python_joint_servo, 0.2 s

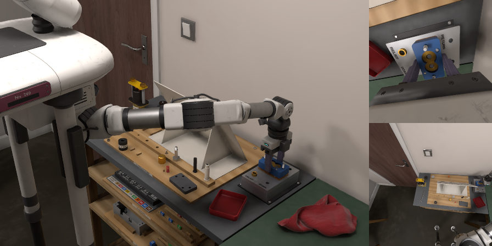R joints 63 103 -116 66 -67 73 -89, 777 -351 83, 0 0 -100, 100 -7 0, 55. Torso joints 669. Base. Camera -409 -1055 1018, 63 60 -50, 69 -72 0
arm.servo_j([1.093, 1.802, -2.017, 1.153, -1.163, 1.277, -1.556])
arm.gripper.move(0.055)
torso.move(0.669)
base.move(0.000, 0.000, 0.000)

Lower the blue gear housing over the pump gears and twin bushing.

arm.servo_j([1.089, 1.789, -2.024, 1.148, -1.169, 1.268, -1.555])
arm.gripper.move(0.045)
